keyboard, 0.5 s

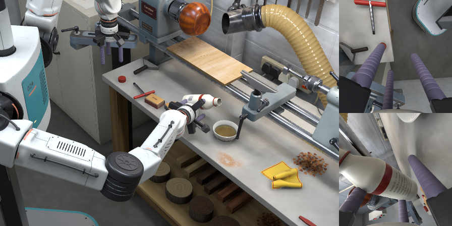R 156 1098 1427, 47 26 84, 24 88 -41, 81. L -209 1036 1640, 0 100 0, -67 0 -75, 70. Camera 1182, 2 63 78, 100 -3 0

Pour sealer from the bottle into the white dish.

R> a19 r47 w11 k15 e1 l19 x6
